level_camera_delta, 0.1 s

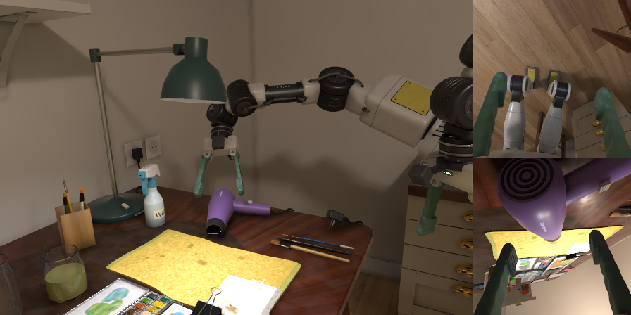R -62 345 907, -5 74 -68, 98 -8 -16, 104. L 363 326 545, 9 100 2, -25 0 97, 124. Camera 441, -1 27 96, 100 4 0

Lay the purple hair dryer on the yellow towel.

R497499499497500500500 L500500500500500500500
